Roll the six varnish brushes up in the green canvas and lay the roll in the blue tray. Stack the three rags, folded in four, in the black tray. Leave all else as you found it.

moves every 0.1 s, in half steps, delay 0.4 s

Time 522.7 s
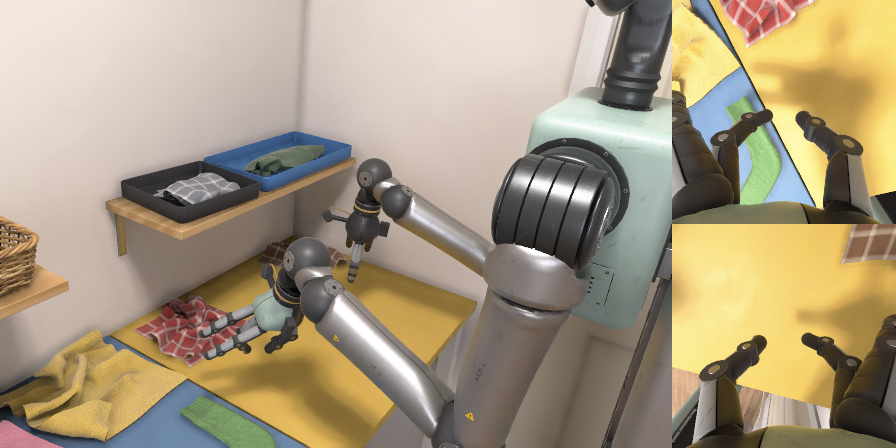C524 R525658541489599501513500599040t500470645i523603629m500528646r477602629e606637508 L480661468466591522588523541026t500523645i523398629m500479646r477398630e559642399

R481506490501504503500
R458510480501506507500 L501498498501496498500
R440514473502508510500 L502498496501494498500
R429518467502512513500 L502500496500494496500
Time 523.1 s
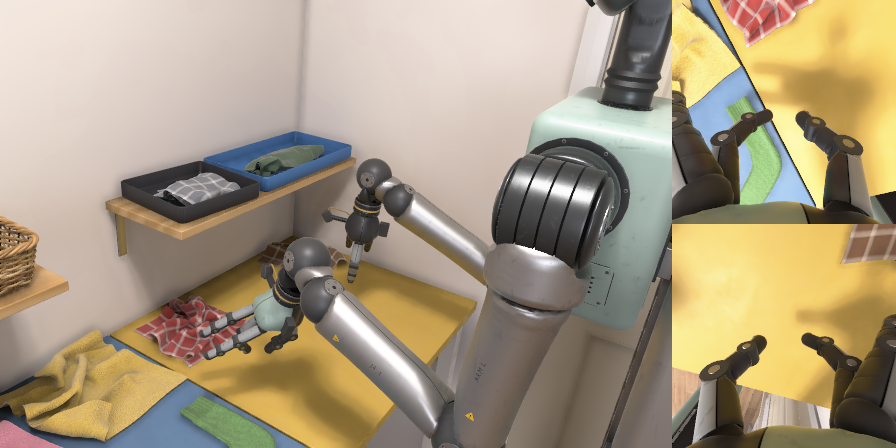C524 R524658541489599502513500599040t500470645i523603629m500528646r477602629e603637502 L480661468466591522588523542026t500523645i523398629m500479646r477398630e559642398

R423518461503512515500 L503500495500492496500
R421518461503512515500 L504498497503490495500
R420520462503514515500 L505498496503488495500
R422520463503512515500 L505500496501486494500
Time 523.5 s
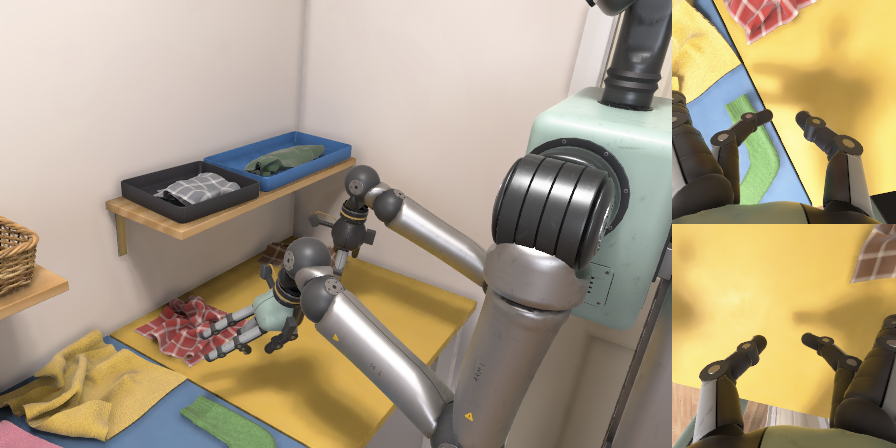C524 R512661535483599503520500598040t500470645i523603629m500528646r477602629e599636502 L480661468467592521587521545026t500523645i523398629m500479646r477398630e559642399

R424518464501512514500 L503500495501486494500
R427516468501510512500 L503500495501486494500
R434516474502508508500 L503500495502486492500
R439516479503508506500 L503500495502488492500
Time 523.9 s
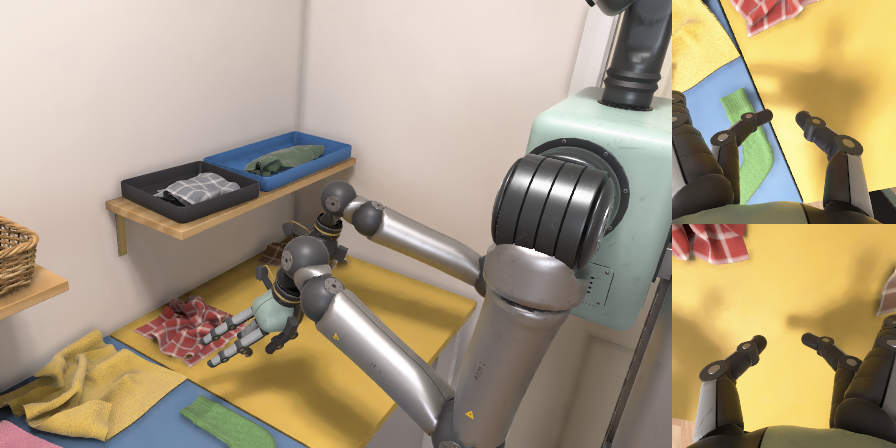C524 R494666527474596507529500596040t500470645i523603629m500528646r477602629e594634503 L480662467469593520583516553026t500523645i523398629m500479646r477398630e559642400

R441514480502506505500 L505498496501488494500
R442514481500506504500 L505498496501486494500
R445514480500506504500 L506500494501486494500
R454514485501504503500 L506500494501486494500
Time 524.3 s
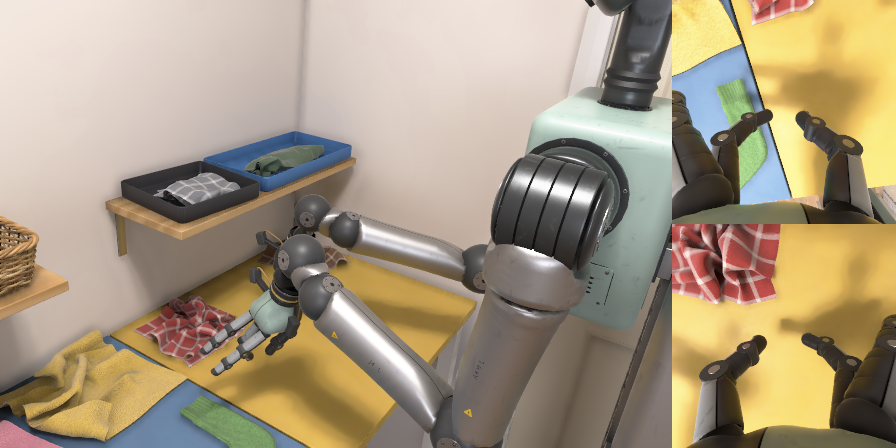C524 R478670521469594511535501594040t500470645i523603629m500528646r477602629e585629502 L480662466473594518578511561026t500523645i523398629m500479646r477398630e559642402

R465516488501502503500e468474505 L505500496501486494500
R479518493501502503500e481482510 L505500496502486492500
R493522501e489490508 L505500496501488494500
R499522502e494494503 L504498497500490496500
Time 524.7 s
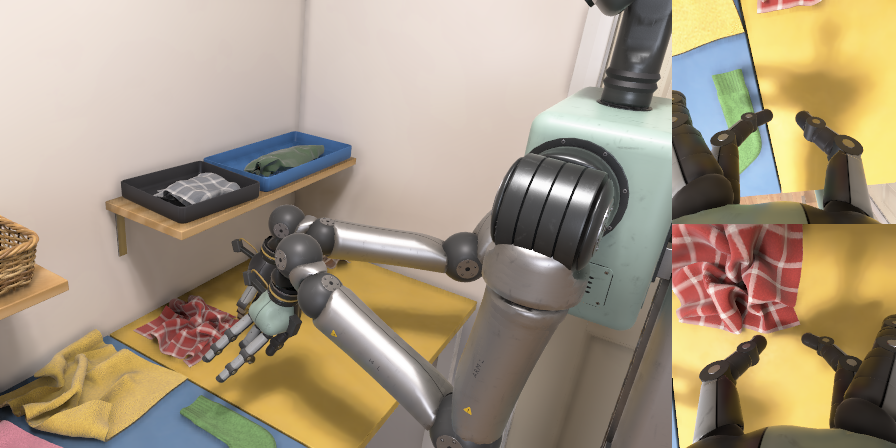C524 R466674517467594512539502592040t500470645i523603629m500528646r477602629e575622500 L481662465475596516571507570026t500523645i523398629m500479646r477398630e559642402

R499520502e494494503 L504498497502490496500
R500518500e494492503 L504498497502492496500
R500518500 L504500497500494496500
R500514500 L504500497501496498500
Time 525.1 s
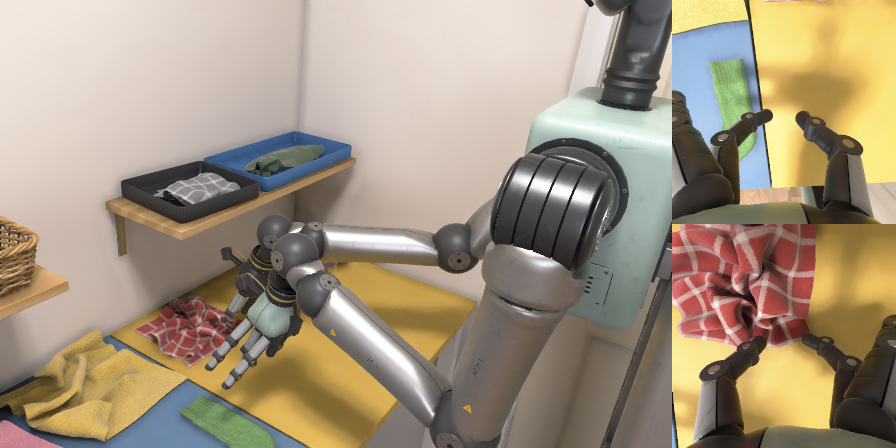C524 R462679516467593513540502592040t500470645i523603629m500528646r477602629e572620502 L482662464479597515565503576026t500523645i523398629m500479646r477398630e559642404

R500508500 L503498499501498498500
L503498499500498500500
Rm500500501
L500498500
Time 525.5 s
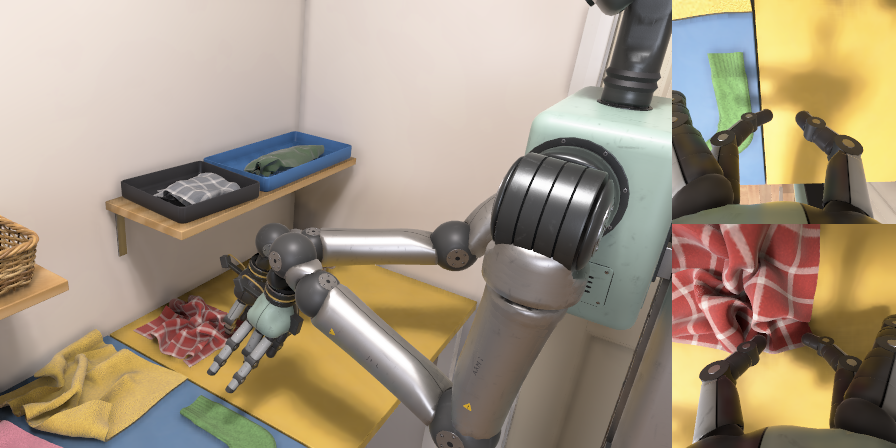C524 R462683516466593513540502592040t500470645i523603629m500528646r477602629e571618502 L482663463480597515561500579026t500523645i523398629m500479646r477398630e559641405

hold
hold
hold
Rt500500499
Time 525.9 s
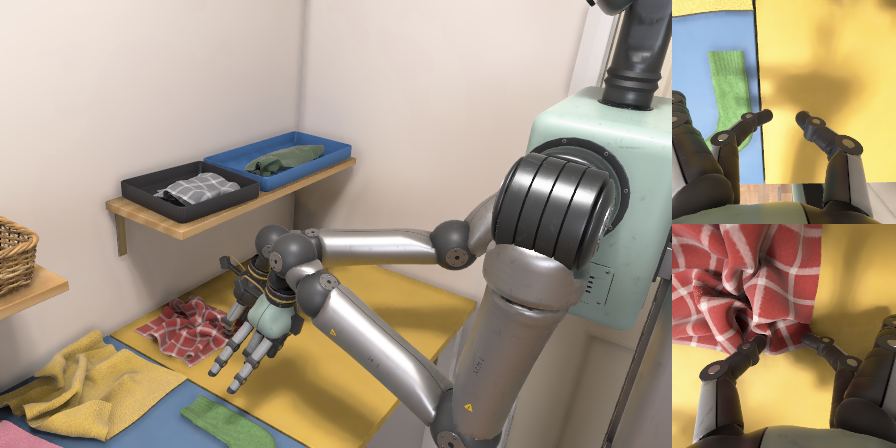C524 R461683516466593513540502592040t500470645i523603629m500528646r477602629e571618502 L482662463480597515560500580026t500523645i523398629m500479646r477398630e559641404

L502500501
Rm500500501
hold
L502498501
Rt500500501
R504504500
R508504502
R512504502498500499500
R521504502497502496500
R528504503
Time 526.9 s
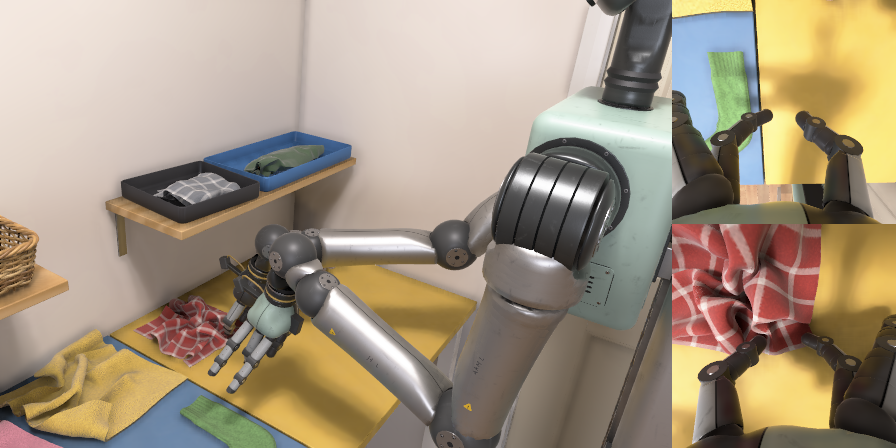C524 R462683516466593513540501592040t500470645i523603629m500528647r477602629e571618502 L482663464480597515560500580026t500523645i523398629m500479646r477398630e559641405

R530504507497502496500m500503501
R530504507498502495500
R532504508498502495500m500504501
R535504507497504496500
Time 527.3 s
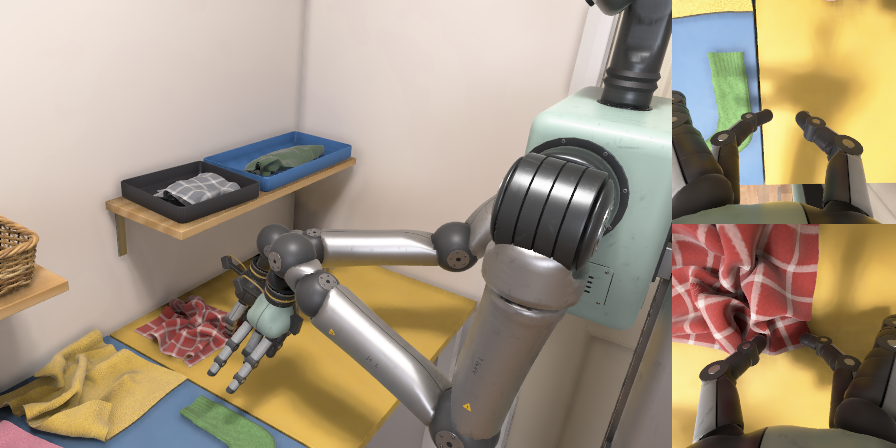C524 R464683517467594513540502591038t500470645i523603629m500526647r477602629e573621502 L482663463480597515560500580026t500523645i523398629m500479646r477398630e559641405

R539504507496504495500m500505501
R545504508497504494500t500500499
R551504511497504494500
R553504512497506494500
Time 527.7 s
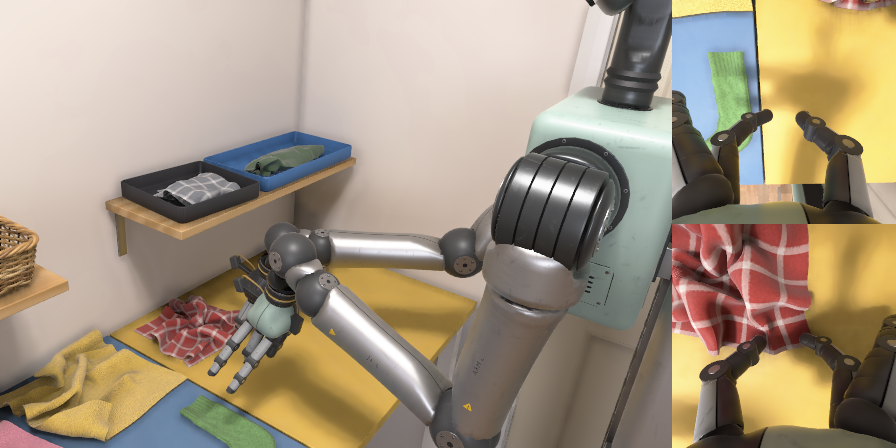C524 R469683518470595512541501591038t500470645i523603629m500526647r477602629e578624503 L482663463480597515560500580026t500523645i523398629m500479646r477398630e559641405

R555504511497506494500m500505500
R556504509497504494500
R556504509497504494500
R555504511497506494500m500504501
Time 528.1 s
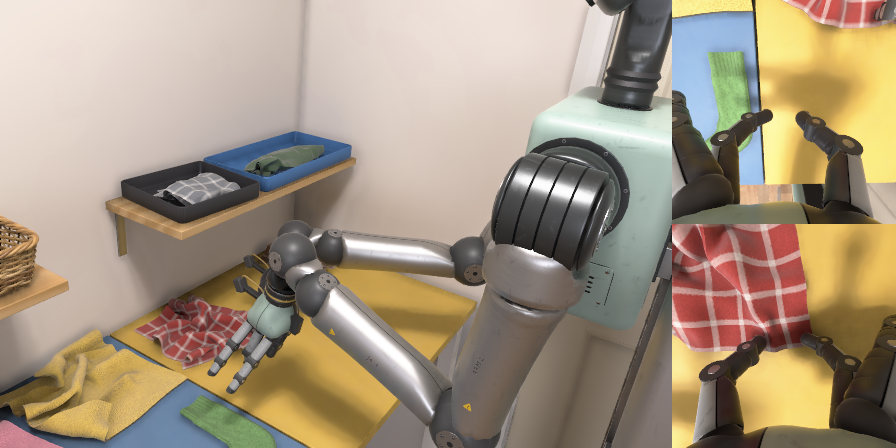C524 R478683520473596511544502590039t500470645i523603629m500527647r477602629e585629503 L482663463480597515560500580026t500523645i523398629m500479646r477398630e559641405

R555502511497506494500
R556502509495504493500t500500501
R556504509495504493500m500502501
R555504511497506494500
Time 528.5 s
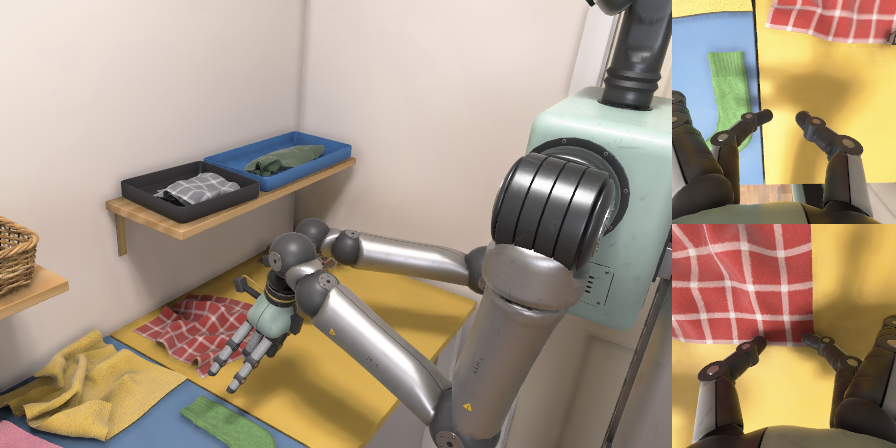C524 R490683522478597510548502588041t500470644i523603629m500529646r477602629e593633503 L482663464480597515560500580026t500523645i523398629m500479646r477398630e559641405

R555504511497506494500
R554504508497506494500m500502502
R550504508496504495500
R544504507496504495500
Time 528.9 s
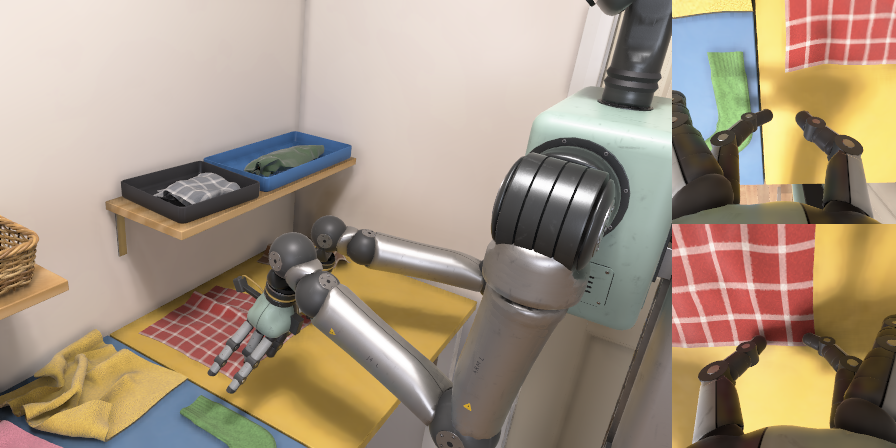C524 R500683524482598508551502586041t500470645i523603629m500529646r477602629e600636503 L482663464480597515560500580026t500523645i523398629m500479646r477398630e559641405

R532504503
R520504501497502496500
Rm500504501
R506504501
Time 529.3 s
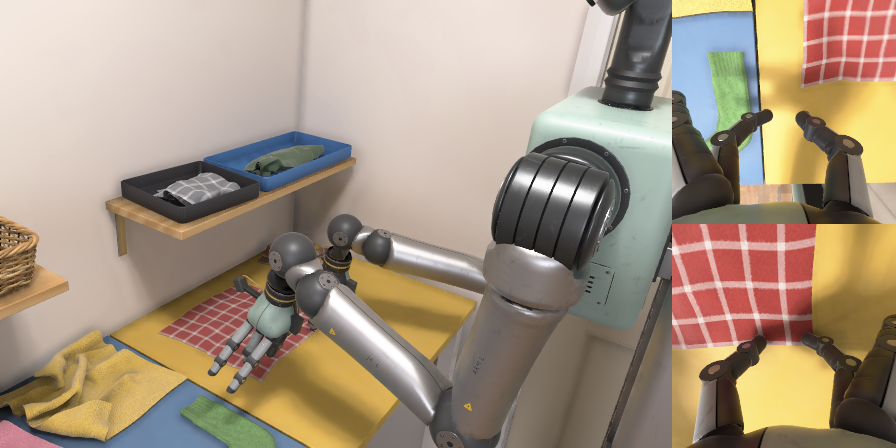C524 R511683527485599507554502584039t500470645i523603629m500527647r477602629e606638502 L482663464480597515560500580026t500523645i523398629m500479646r477398630e559641405

Rm500505501
hold
Rt500498500m500508501 L502498501500502500500t500503500m500496500
R504500500 L501500503498504499500t500507500m500493500
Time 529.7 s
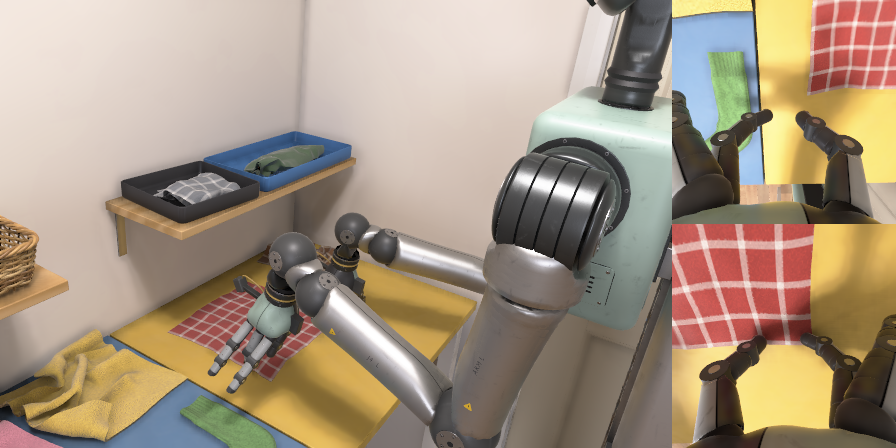C524 R514683527487599506555502584039t500470645i523603629m500527647r477602629e607639502 L482663464480597515560500580026t500523645i523398629m500479646r477398630e559641405

R504492502m500508501 L496500507497510501500t500509500m500491500
R501484503 L493500512494516503500t500507500
R499478502500498500500m500501500 L492500516492520502500
R496474503503494499500m500497499 L489500517491524504500
R494476506504486497500m500496499 L490500519491528504500
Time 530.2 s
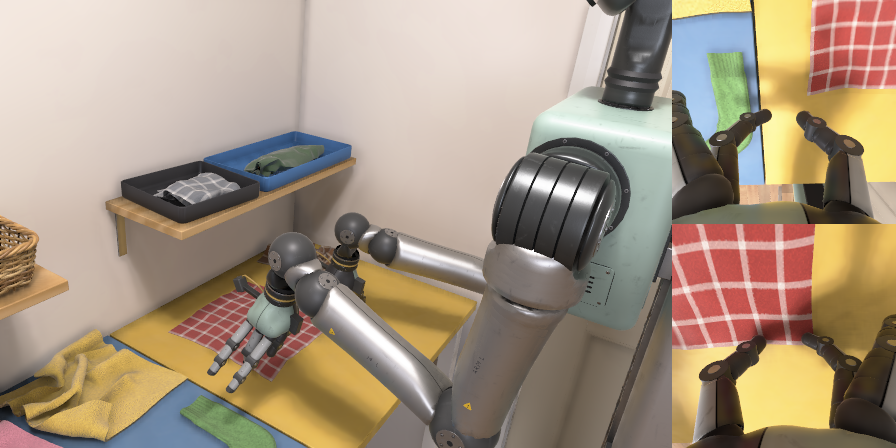C524 R514682527488599506555502584044t500469645i523603629m500531647r477602629e607639502 L482663464481597514562501578033t500526645i523398629m500475646r477398630e558641406

R491482509505478496500m500496499 L490502519491528504500
R490486510507472495500 L487500520491526504500
R489486512508468493500 L488500519489526503500
R489486512508466493500 L487500520489528503500
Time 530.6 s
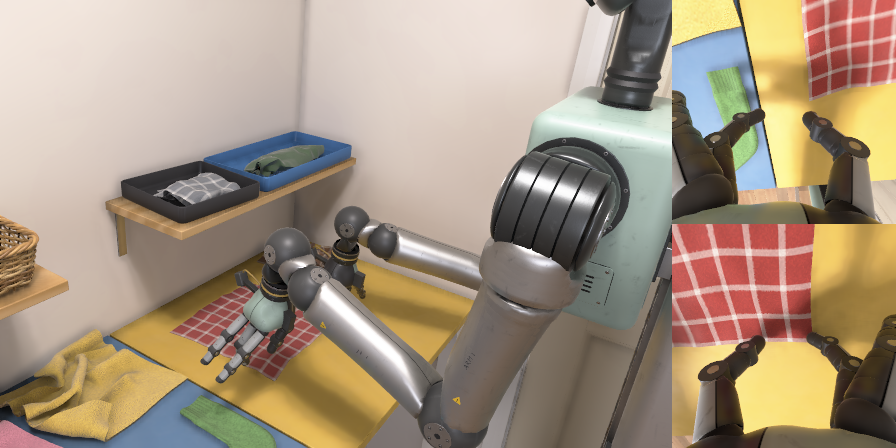C524 R513678528488599507552500586047t500469645i523603629m500533647r477602629e605638503 L479663468480597511574507567044t500531645i523398629m500470646r477398630e553640408

R489486512507468495500 L490502519491528504500
R489486512507468495500 L490500519491526504500
R491486513508468493500 L488500519491526504500
R490488515508466493500 L487500520492528502500
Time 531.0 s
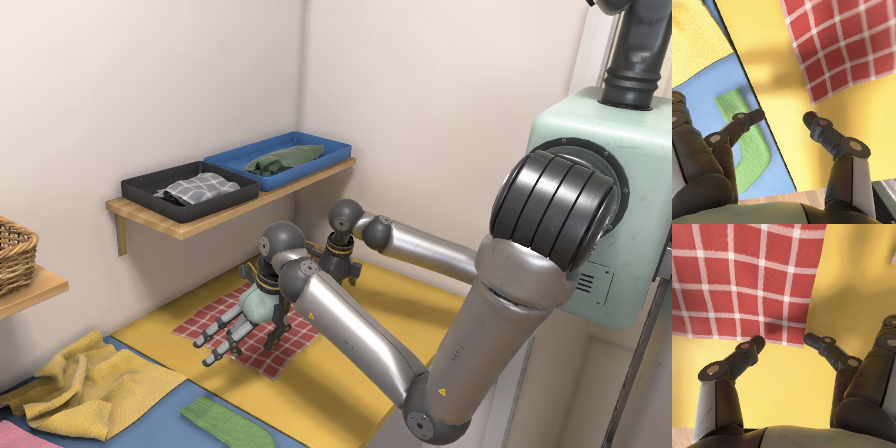C524 R510675531491599510531494595044t500468645i523603629m500530646r477602629e601636506 L476664472480598508586514549044t500532645i523398629m500470646r477398630e548639411

R488488514508466493500 L489502521492528502500
R487486511508468493500 L489502521491526504500
R489486512508468493500 L488500519491528504500
R489488512507466495500 L488500519491528504500
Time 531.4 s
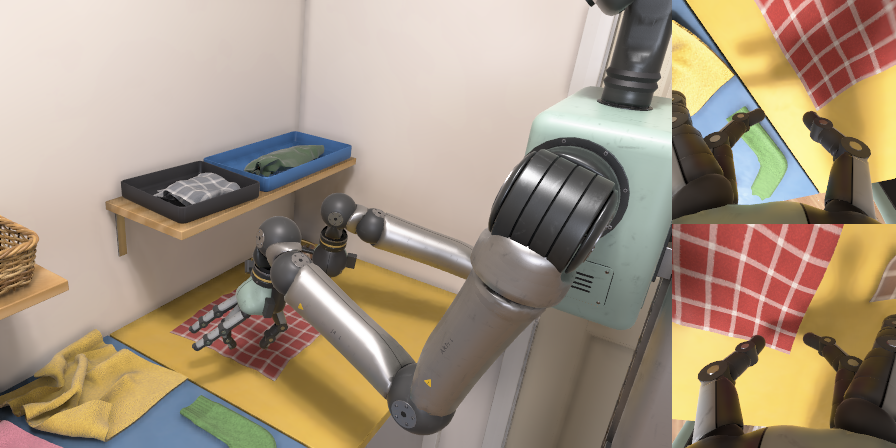C524 R508673533492599513510488599044t500468645i523603629m500530646r477602629e599635508 L473664476479598505593519532044t500532645i523398629m500470646r477398630e544637412

R488492514505466496500 L489502521494528503500
R485496515504466497500 L486506522495528502500
R481498515504466502500 L483510523497528501500
R481504515504466502500 L483512523499528502500
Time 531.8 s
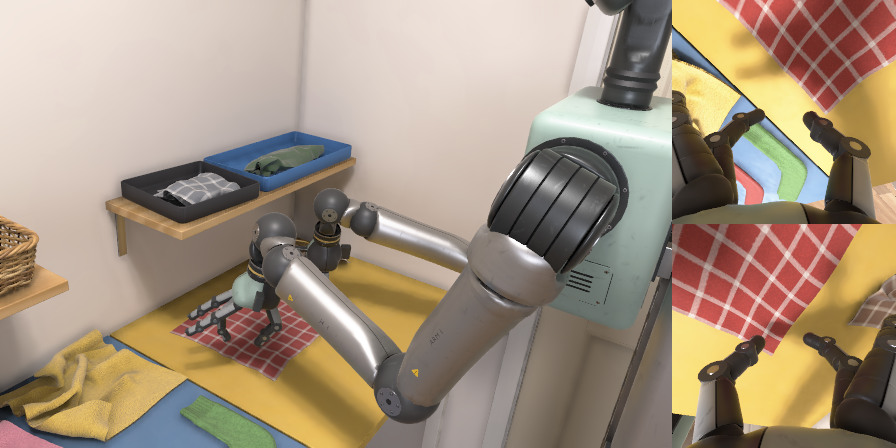C524 R505670537494598518484481597044t500468645i523603629m500530646r477602629e595633511 L470665481477597503597522510044t500532645i523398629m500470646r477398630e539635415

R480504517504466502500 L483512523500528500500
R480504517501466503500 L482512522500528500500
R480504517501466503500 L481512524502530501500
R482504517502466501500 L482514522502528501500
